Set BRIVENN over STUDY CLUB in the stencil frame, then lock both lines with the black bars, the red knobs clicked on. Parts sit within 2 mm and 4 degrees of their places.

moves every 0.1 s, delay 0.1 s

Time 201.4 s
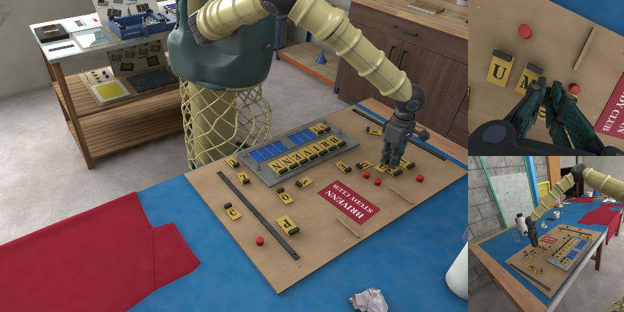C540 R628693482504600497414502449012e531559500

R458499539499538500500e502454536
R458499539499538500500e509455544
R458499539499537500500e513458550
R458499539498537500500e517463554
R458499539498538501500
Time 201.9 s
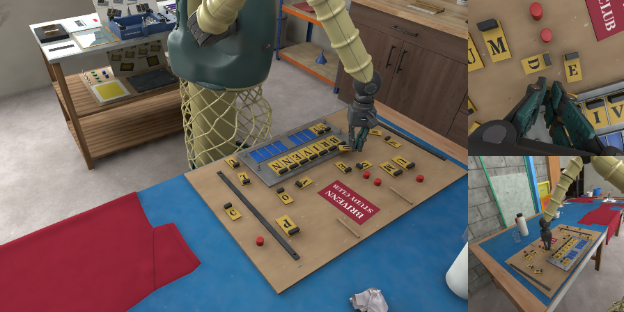C540 R604692503503600493402505518012e536535525

R458499539499538501500
R459500538499536501500
R463500533499532501500
R469501527499527501500e511490535
R480503519499518501500e509496520
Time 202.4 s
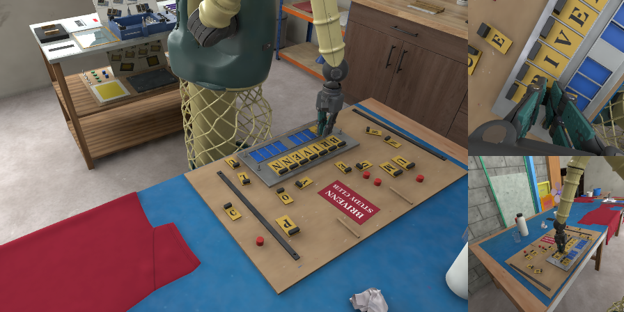C540 R582692522497599489435506575012e545524553

R489505510500510501500e508501510
R496506504e506503503
R499505502e504504499
R500502501500500500500e502502499
hold
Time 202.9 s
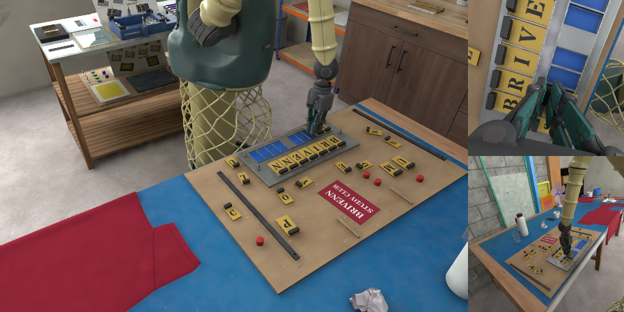C540 R578695527495599490446506584012e548525556

hold
R500505500
R500510500499500500500
R501510500
R501507500
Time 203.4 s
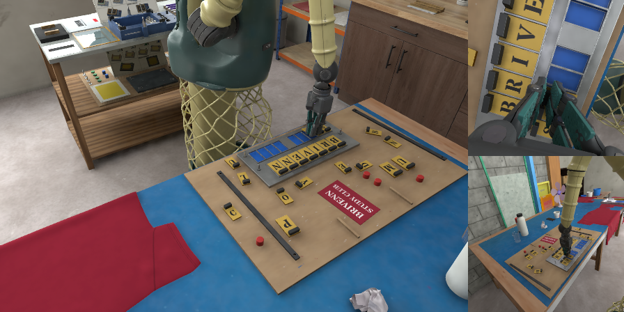C540 R578699527494599489446506584012e552527556

R500504500
R500503501
R501502503
R501502505
R500503503503500499500
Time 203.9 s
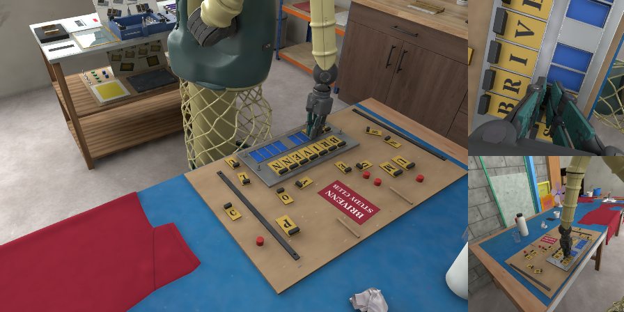C540 R578700527495599489446506584012e553528557

R500504501507500497500
R499505500508500496500
R499505500506500496500
R500503500503500498500
hold
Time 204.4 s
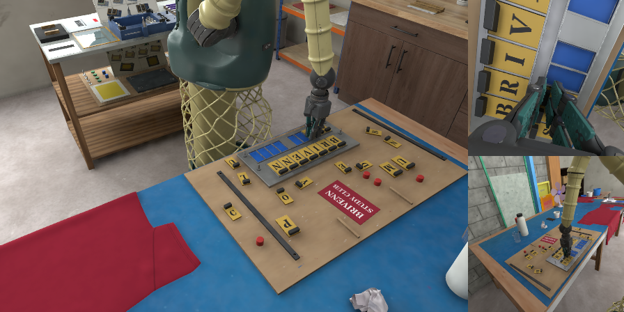C540 R577701527500600499446501584012e544529541

hold
R500502501500500500510
hold
hold
hold
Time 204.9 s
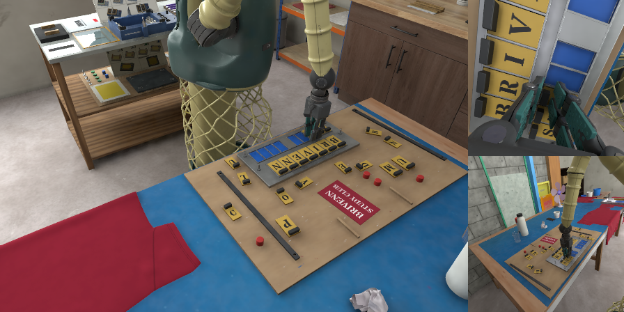C540 R577701527500600499446501584021e544529541

hold
hold
R501498501
R501494501
R502488498500498500500
R504484495500494500504
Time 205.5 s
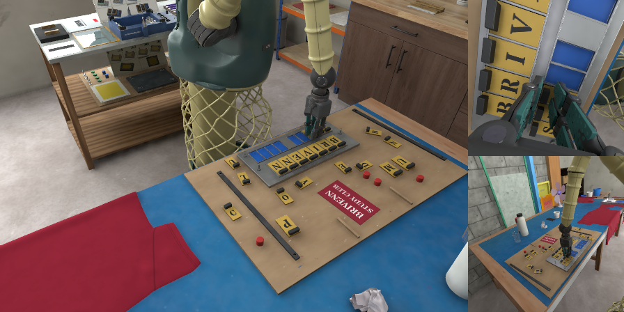C540 R578699527500600499445501583022e542527542

R509486488500487500500e480496486
R516489481501479500500e479503475
R522494473501472500500e482510467
R526499469500467500500e483518460
R528501468500464500500
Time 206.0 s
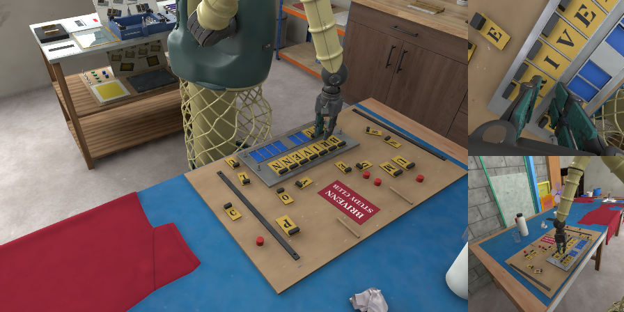C540 R588694515500600499415500552026e532531527

R528500467500463500500
R528500466500463499500
R528500467500464499500e485531460
R528501467500464500500e487533463
R526501468500465500500e491533468
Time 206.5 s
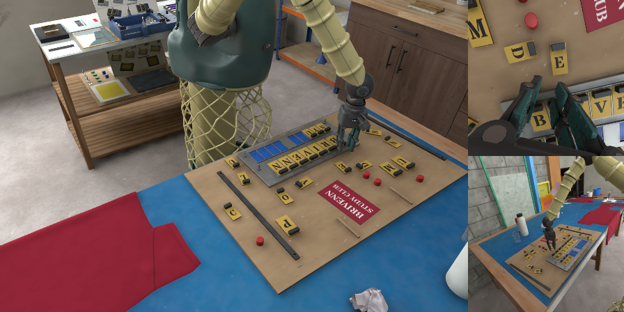C540 R603694496500600500401500484026e523547505

R522503473500470499500e495529476
R518504480499477499500e498523483
R512504489499486499500e500515490
R506503495500493499500e501507495
R502502498e501503498
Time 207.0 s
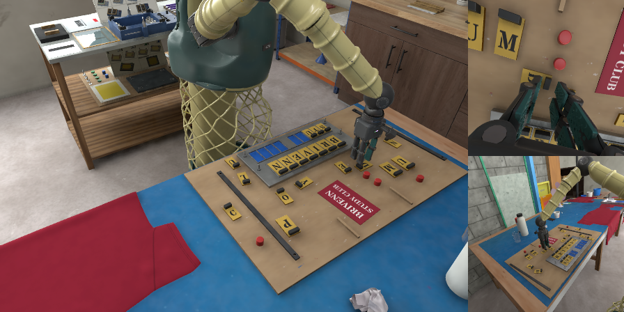C540 R612695486500600500414500448026e522559496

hold
hold
R500499501
R500500501
R500505500
R500511500
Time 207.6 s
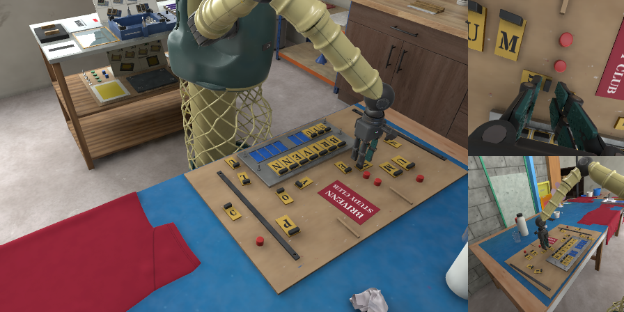C540 R612697486500600500415500448026e523559496

R500514500500499500500
R500515500
R500512501
R500508501
R500503500
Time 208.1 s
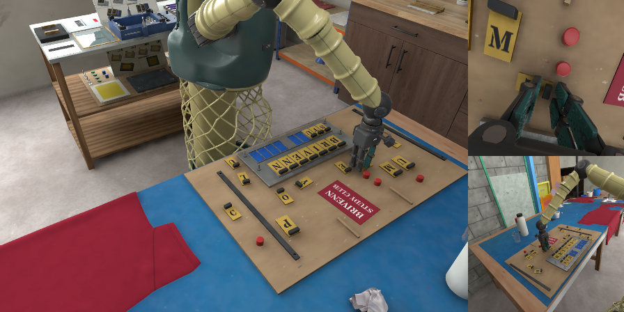C540 R612703486500600500415500447026e526562495

hold
R500500500500500500475
hold
hold
hold
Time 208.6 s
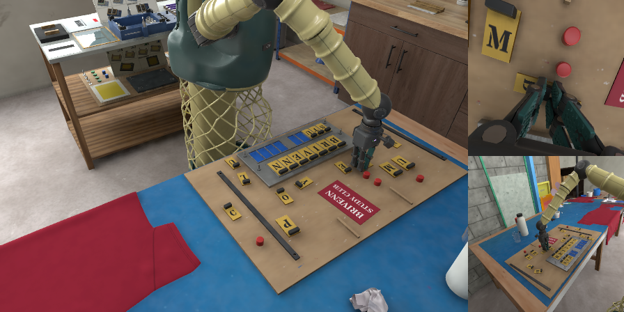C540 R612704486500600500415500447012e526563495

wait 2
R500495500e497499499
R500491501e495496500
R498486503500498500500e492493501
R495482505500494501500e489490501
R488481511500487501500e483489500
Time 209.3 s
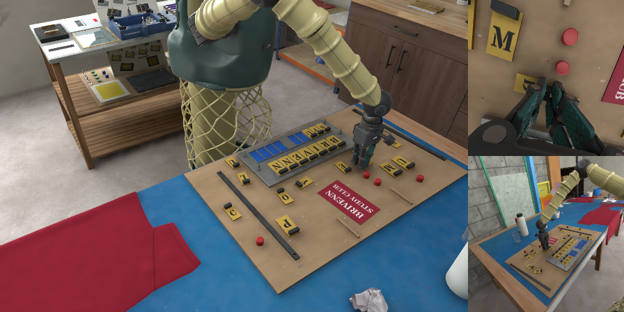C540 R611699487500600500416500445012e522560495

R481483517500479502500e478489498
R474487523501471502500
R470492528501466503500
R468497529501465503500e478495496
R468499530500464503500e479497496
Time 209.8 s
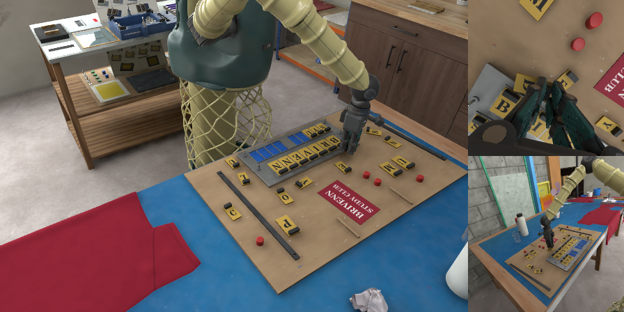C540 R598692498497600499453498412012e510554494

R467500529500464503500e481497497
R467500529499464504500e484495499
R468499529499464503500e485494500
R470500529499464503500e487493502
R473500526499469502500e489494502
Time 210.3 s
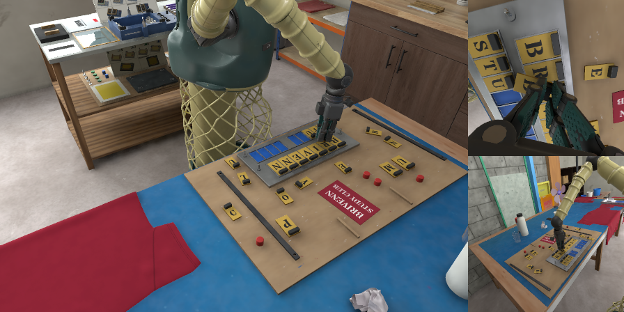C540 R580692514493600494521495402012e500551493

R477501521499475502500e491495501
R484503514499483501500e496498500
R492506508500490501500
R497506503
R500504500
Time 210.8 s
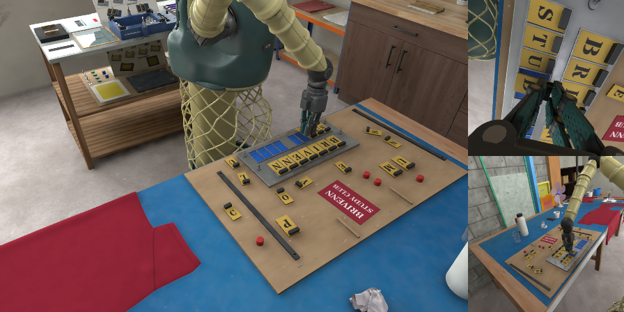C540 R571694522494599490554495416012e499550493

R500502500
hold
hold
hold
R500504500499500499500
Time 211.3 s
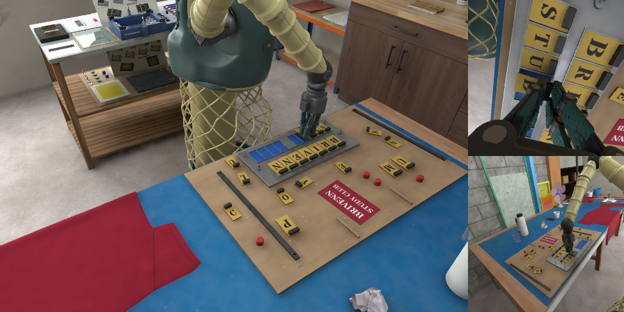C540 R571695522494599490554495416012e499551493

R501509500
R501509500
R501507500
R500505501
R500503501
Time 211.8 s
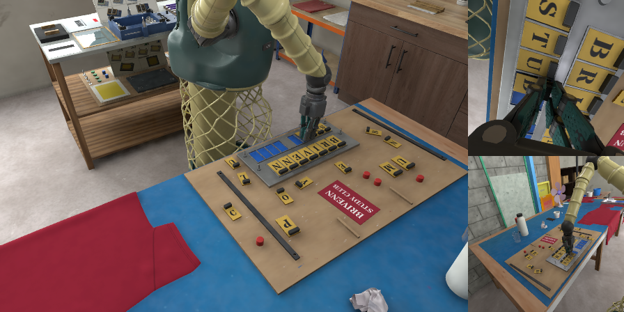C540 R571699522495599489554494416012e503552493

R500501503
R501501505500500499500
R501502503503500498500e491507493
R500503501506500496500
R499504500507500496500
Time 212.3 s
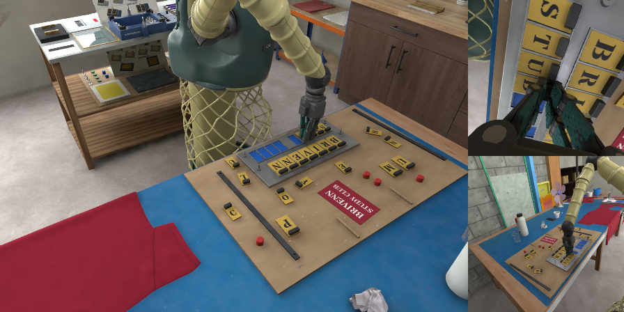C540 R571700522497600493554496416012e499555491

R499504500506500497500
R500503500504500498500
hold
hold
R500502501500500500510
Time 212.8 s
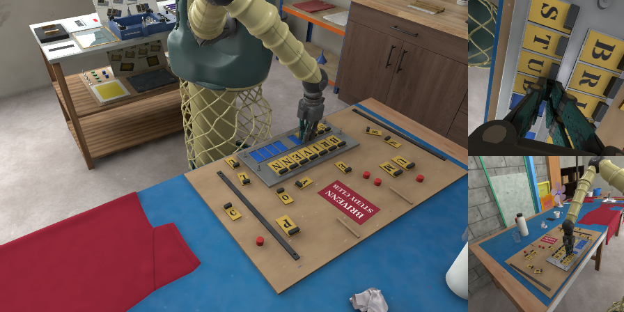C540 R571701522500600499554499416012e494558488

hold
hold
hold
hold
hold
R500497501
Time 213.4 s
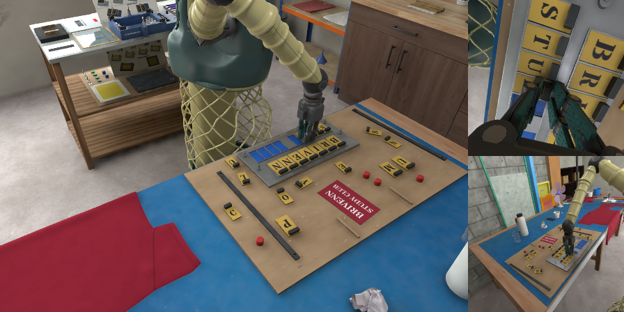C540 R571701522500600499554499416021e494558488

R500493501
R500488498500502500500
R499486494500505500504e485496501
R496486484500512500500e479497500
R493489473500519500500e476498499
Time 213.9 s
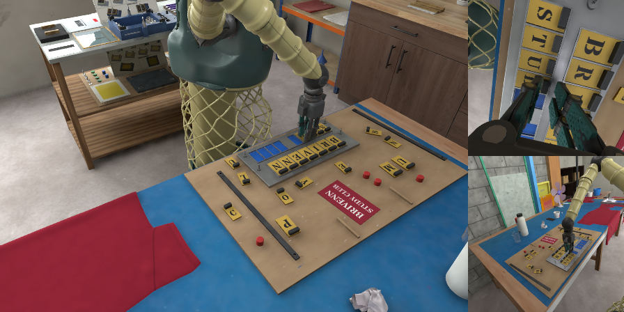C540 R569695517501600499542499409026e487556488

R490494463500526500500e475500498
R488498456500532501500e476502498
R488500452500535501500e478503498
R488500451500536500500e480502499
R488500451500536500500e483501500
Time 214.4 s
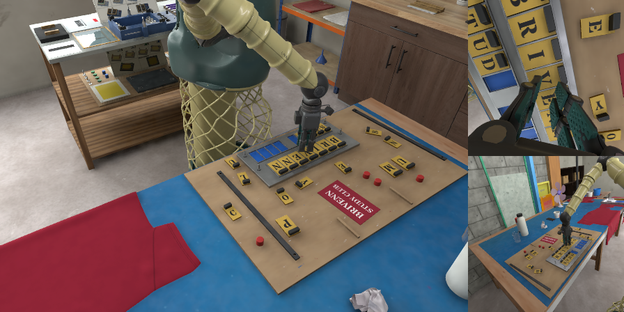C540 R564694494500600500487500401026e474557487

R488499451500536500500e486501500
R488499452499535501500e489501500
R488501454499533501500e493501500
R490503461499529500500e497501499
R493503471499522500500e500501499
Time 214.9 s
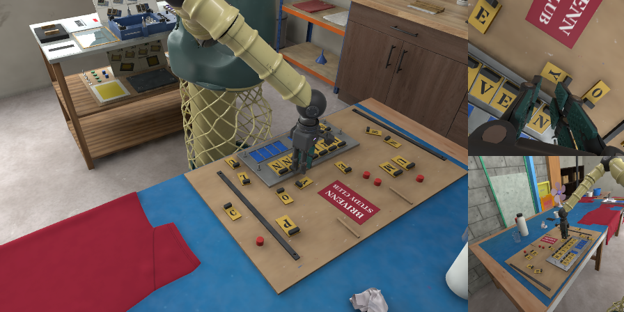C540 R557694467501600500427501432026e467558486

R495504483499513500500
R498503492499507500500
R499501497
R500500500
hold
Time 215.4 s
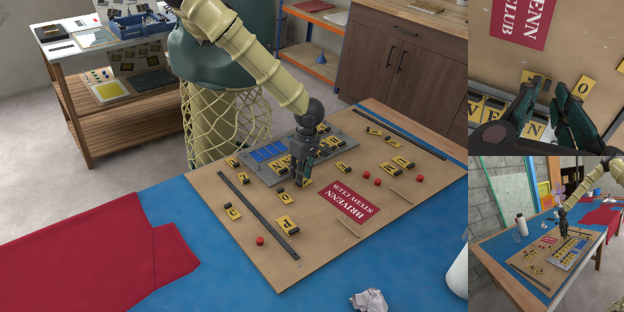C540 R556695464501600500421500439026e468559486

hold
R500505500
R500511500
R500515500
R500515500
R500511500
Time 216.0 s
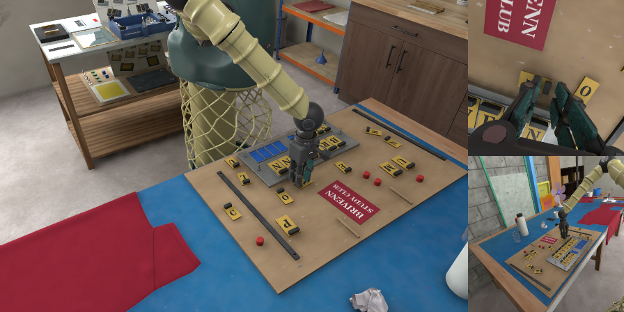C540 R556701463500600500421500439026e471561485

R501507500500500500500e502506496
R501503501
hold
hold
R500500500500500500475
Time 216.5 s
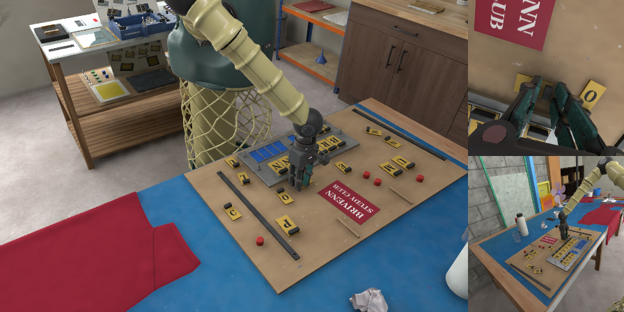C540 R556704463500600500421500439026e472562484

R500500500
hold
hold
hold
hold
R500495501
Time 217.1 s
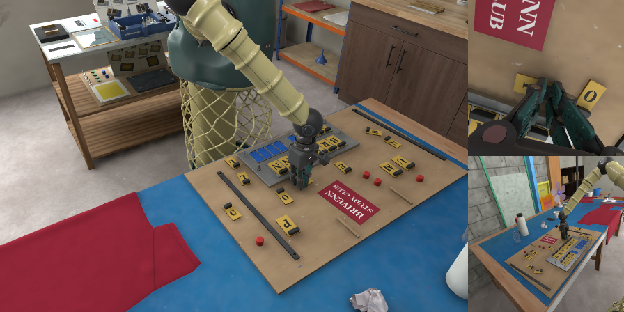C540 R556704463500600500421500439012e472562484

R500490501
R501484505500497500500
R502480510500492501500
R503480521501483502500e493493505
R505483533501475502500e495494505
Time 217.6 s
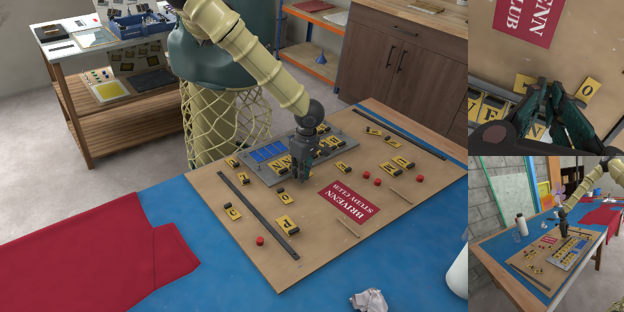C540 R557695470499600500434499425012e469558486

R507488542500468503500e502494504
R507494548500463503500
R508498549500461503500
R508499549500461503500e518494503
R507500550500461503500e519495502
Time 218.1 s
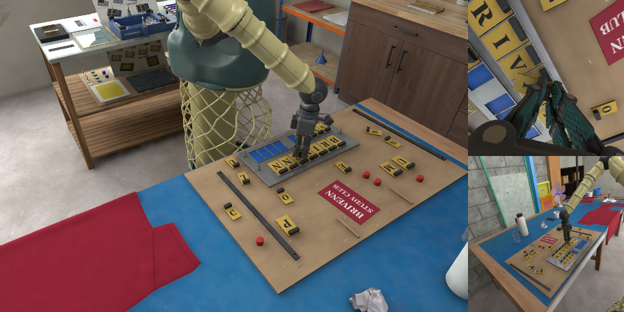C540 R561692496494600496500496400012e475554489

R507500549499462502500e521494504
R507500544499465501500e522493505
R506500538499470501500e521494505
R504503527499479501500e517498503
R502506516500488500500
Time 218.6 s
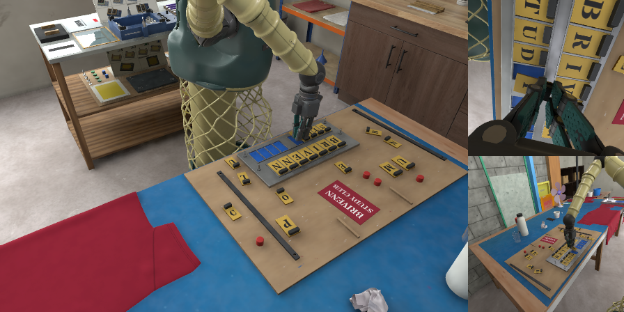C540 R563693516494599490551494414012e487551492

R501506507501495500500
R501504501
R500502500
hold
hold
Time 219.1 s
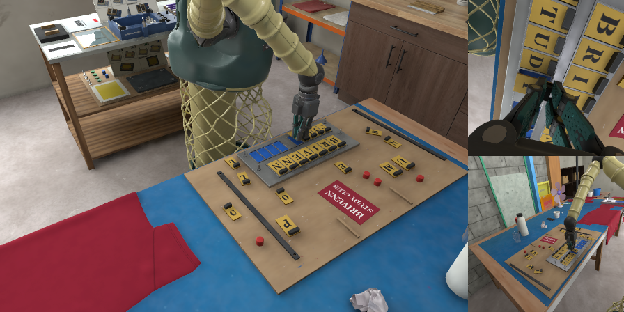C540 R563695517495599490554495416012e489552491

hold
R501504500499500500500
R501509500
R500510500
R500507500
R500504500500500499500
